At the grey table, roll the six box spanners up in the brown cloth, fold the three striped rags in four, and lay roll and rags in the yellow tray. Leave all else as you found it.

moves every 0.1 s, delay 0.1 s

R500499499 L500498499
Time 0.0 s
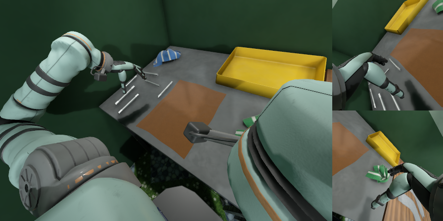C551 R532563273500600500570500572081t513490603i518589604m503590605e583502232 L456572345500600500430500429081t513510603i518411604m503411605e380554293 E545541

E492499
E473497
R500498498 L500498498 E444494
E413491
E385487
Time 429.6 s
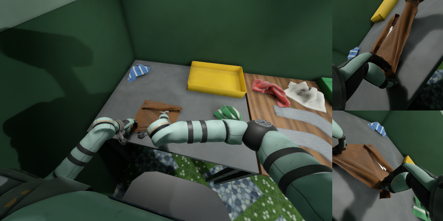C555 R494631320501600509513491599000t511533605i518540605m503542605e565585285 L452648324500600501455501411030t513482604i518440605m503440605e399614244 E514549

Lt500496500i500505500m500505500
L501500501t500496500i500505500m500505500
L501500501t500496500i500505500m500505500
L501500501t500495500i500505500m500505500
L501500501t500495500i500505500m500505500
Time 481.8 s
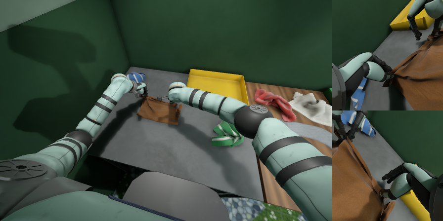C554 R501633366489599502505498600031t510517604i521559609m502561606e554568289 L463628374513599501455507411000t512466605i518457606m503459604e413600289 E514549

R503508500499500500500t501499500i498506498
R502508499499500500500t501500500i498501498m500500499 L501498499
R501508499t502501500
R501509499i499498499
R501509498m501500500
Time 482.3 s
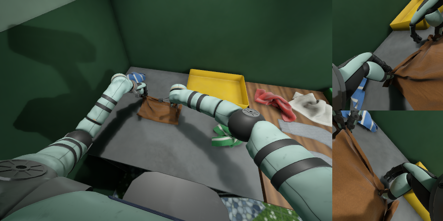C554 R502638367489599500505500600033t511517604i519562606m503562605e551570288 L463628374513599501455507411000t512466605i518457606m503459604e413600290 E514549

R501507498t501500501m501499500
R500505498
R501502498
R501500498
R501499498
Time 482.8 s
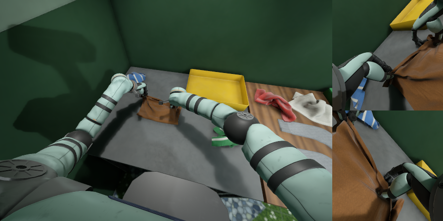C554 R502642367490599501505500600032t512517605i518562606m504561605e548572287 L463628374513599501455507411000t512466605i518457606m503459604e413600290 E514549

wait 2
R501499497t500506500i499493500m500495501
R501499496m500495501
R501499496i500493500m500495500
R500499495t500505500i500493500m500494500
R500499495t500505500i500493500m500494500
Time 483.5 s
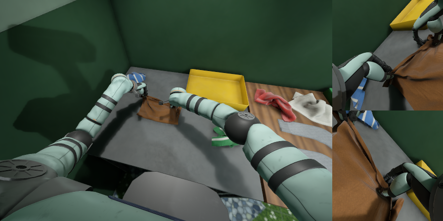C554 R502642366490599501505500600022t513522605i518555606m504558606e549572287 L463628374513599501455507411000t512466605i518457606m503459604e413600290 E514549

R501499496t500505500i500493500m500495500
R501499496t500505500i500492500m500494500
R501499495t500505500i500492499m500494500
Rt500506500i500492498m500495500
R501499496t500506500i500493498m500495500
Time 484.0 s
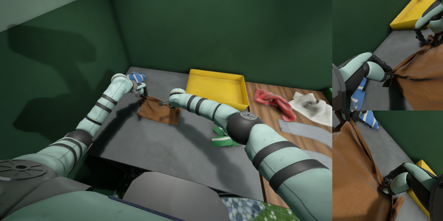C554 R502642365490599501505500600006t513528605i518545606m504549605e551572287 L463628374513599501455507411000t512466605i518457606m503459604e413600290 E514549

R500499496t500506500m500495500
R500499496t500507500m500495500
Rt500509499m500495500
Rt500504498i499498499m500494499
Rt501514496i498491497m500496498
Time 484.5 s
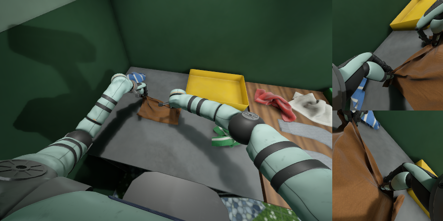C554 R502642364490599501505500600000t512532606i519542606m504543606e552572287 L463628374513599501455507411000t512466605i518457606m503459604e413600290 E514549

R501500498t503528489i497483492m500492495
Rt505540481i496477487m501489493
Rt506542478i496475485m501487493
Rm502488493
hold
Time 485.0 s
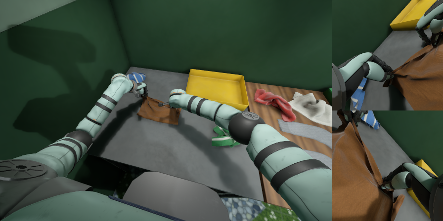C554 R502642364490599501505500600000t512534606i519542605m503541605e552572287 L463628374513599501455507411000t512466605i518457606m503459604e413600290 E514549

hold
R501499498
R501497498
R500494498
R500491498t504536482i496477487m501489493e503493503
R501488497501500500500t503528488i496481491m500491495e506492504
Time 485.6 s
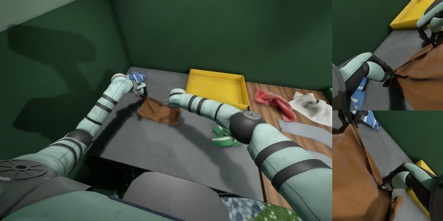C554 R501640363489599501505500600000t512535606i519542606m504542606e553572287 L463628374513599501455507411000t512466605i518457606m503459604e413600290 E514549

R500485496502500500500t502522492i497485494m501494497
R500483496502500500500m502494497
R500483495502500500500
R500483494503500500500
R499484494503500500500
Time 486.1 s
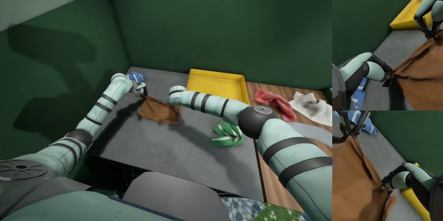C554 R501632362490599504505496600000t513534606i520542605m503541606e558568289 L463628374513599501455507411000t512466605i518457606m503459604e413600290 E514549

R500487496502500500500
R500491497502500500500
hold
hold
R501498499
R501497498 L500497498
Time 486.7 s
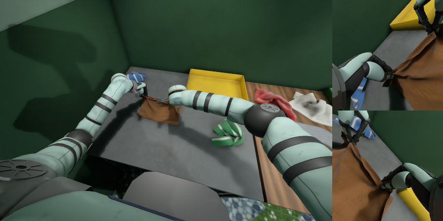C554 R501628361490599508505493600000t513534606i520542605m503541606e561566289 L463628374513599501455507411000t512466605i518457606m503459604e413600290 E514549

R500495495 L499495495
R499493491 L499493491
R498490487 L498489487
R497487484 L496486483
R496485482 L495484480
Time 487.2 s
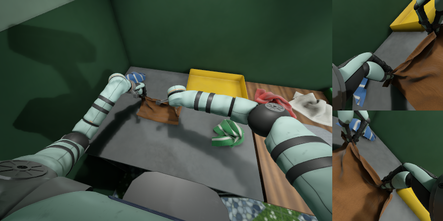C554 R500625357490599508505492600000t513534606i520542605m503541606e564566289 L462625370513599501455507411000t512466605i518457606m503459604e410600288 E514549

R496485480e507492501 L494484478
R496486479t502524491i496485493m501493496 L494485478
R495487478t503528489i496483492m501492496 L494487477
R495489478t503528488 L494489475
R495491477 L494490475
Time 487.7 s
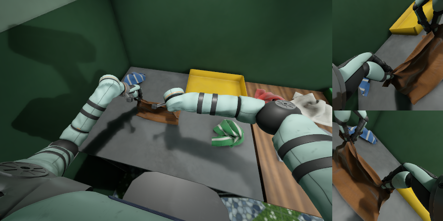C554 R497618346490599508505492600000t512534606i519542605m503541606e568563289 L458618358513599502455507411000t512466605i518457606m503459604e403600281 E514549

R495492476t502523492i498486494m501494497 L494491475e490501485
R495494476t503524491i498485493m501493496 L494493475
R494496475t503523492m500494497 L494495475
R494499475e499501500 L494498475
R495502476 L494502475
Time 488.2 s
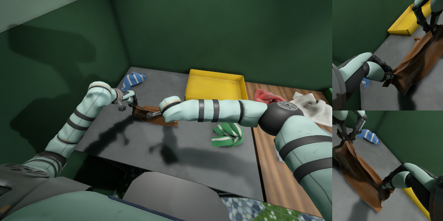C554 R494616333490599508505492600000t512534606i517543606m503541606e570564289 L454615345513599502455507411000t512466605i518457606m503459604e396601272 E514549

R495505476 L494505475
R494507475 L495507476
R495508476 L495509476
R496509477 L495510477e499505474
R495510479 L496511479
